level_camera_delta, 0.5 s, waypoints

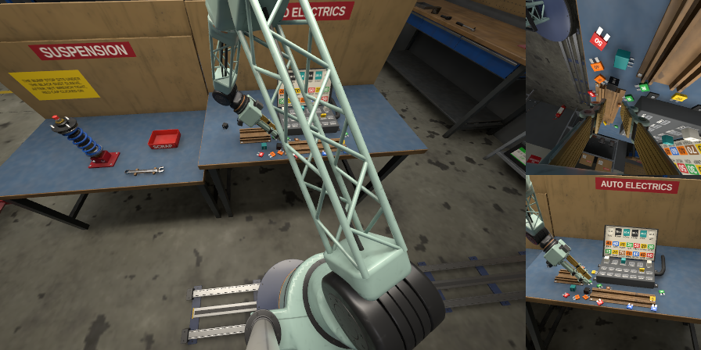R 83 644 714, 72 69 0, -12 13 98, 38. Base. Camera 1585, 0 82 57, 100 0 0

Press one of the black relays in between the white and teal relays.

R491528481515518498500 B500500500
